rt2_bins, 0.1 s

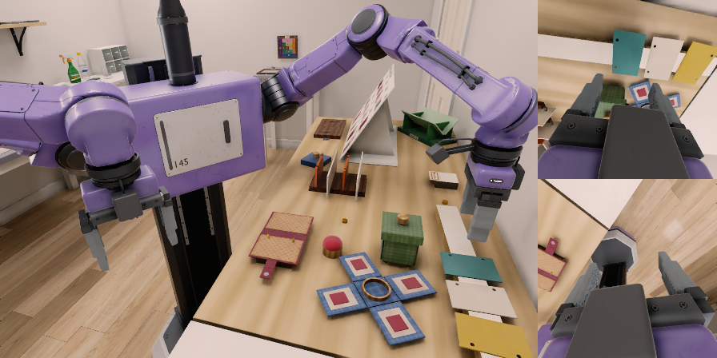R 368 -209 977, 0 0 -100, 0 -100 0, 94. L 593 329 936, -1 0 -100, 63 -78 0, 74. Base. Camera 831 -232 1303, -77 44 -47, 52 85 -5

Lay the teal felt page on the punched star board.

0 128 128 128 128 128 128 0 129 129 117 128 128 129 53 128 128 128
